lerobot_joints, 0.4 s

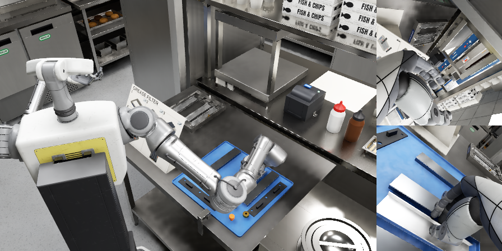R joints -50 40 46 99 98 -75 -76, 89 -676 905, 0 0 -100, 86 51 0, 12, tips 16 36 134, 26 65 136, 7 64 135, -11 44 71. L joints 47 16 -13 79 111 -70 118, 700 -57 1255, -7 -78 62, 2 63 78, 50, tips 13 -17 134, 26 -84 135, 7 -84 135, -11 -44 71. Torso joints 867. Base. Camera -872 -223 2113, 75 -14 -65, -22 -97 -5
{"right_j1.pos": -50.0, "right_j2.pos": 40.4, "right_j3.pos": 45.9, "right_j4.pos": 98.9, "right_j5.pos": 97.9, "right_j6.pos": -75.1, "right_j7.pos": -76.4, "right_grip.pos": 12, "right_thumb_x.pos": 16.2, "right_thumb_y.pos": 36.2, "right_thumb_z.pos": 133.9, "right_index_x.pos": 25.6, "right_index_y.pos": 64.8, "right_index_z.pos": 135.5, "right_middle_x.pos": 7.1, "right_middle_y.pos": 64.2, "right_middle_z.pos": 135.4, "right_ring_x.pos": -10.8, "right_ring_y.pos": 43.7, "right_ring_z.pos": 71.3, "left_j1.pos": 47.3, "left_j2.pos": 16.5, "left_j3.pos": -13.3, "left_j4.pos": 79.3, "left_j5.pos": 110.5, "left_j6.pos": -69.5, "left_j7.pos": 118.4, "left_grip.pos": 48, "left_thumb_x.pos": 13.2, "left_thumb_y.pos": -17.4, "left_thumb_z.pos": 133.9, "left_index_x.pos": 25.8, "left_index_y.pos": -83.8, "left_index_z.pos": 135.4, "left_middle_x.pos": 7.0, "left_middle_y.pos": -84.0, "left_middle_z.pos": 134.9, "left_ring_x.pos": -10.6, "left_ring_y.pos": -43.7, "left_ring_z.pos": 70.9, "t1.pos": 867.4, "forward.pos": 0.0, "left.pos": 0.0, "turn_left.pos": 0.0}

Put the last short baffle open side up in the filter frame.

{"right_j1.pos": -49.2, "right_j2.pos": 40.1, "right_j3.pos": 44.7, "right_j4.pos": 99.5, "right_j5.pos": 96.8, "right_j6.pos": -74.2, "right_j7.pos": -75.6, "right_grip.pos": 12, "right_thumb_x.pos": 16.0, "right_thumb_y.pos": 37.1, "right_thumb_z.pos": 133.9, "right_index_x.pos": 25.6, "right_index_y.pos": 64.8, "right_index_z.pos": 135.5, "right_middle_x.pos": 7.1, "right_middle_y.pos": 64.2, "right_middle_z.pos": 135.5, "right_ring_x.pos": -10.8, "right_ring_y.pos": 43.7, "right_ring_z.pos": 71.4, "left_j1.pos": 47.3, "left_j2.pos": 16.5, "left_j3.pos": -13.3, "left_j4.pos": 79.2, "left_j5.pos": 110.5, "left_j6.pos": -69.5, "left_j7.pos": 118.4, "left_grip.pos": 48, "left_thumb_x.pos": 12.7, "left_thumb_y.pos": -17.7, "left_thumb_z.pos": 133.6, "left_index_x.pos": 25.8, "left_index_y.pos": -84.6, "left_index_z.pos": 135.4, "left_middle_x.pos": 6.9, "left_middle_y.pos": -84.8, "left_middle_z.pos": 134.8, "left_ring_x.pos": -10.6, "left_ring_y.pos": -43.9, "left_ring_z.pos": 70.6, "t1.pos": 867.4, "forward.pos": 0.1, "left.pos": 0.0, "turn_left.pos": 0.0}
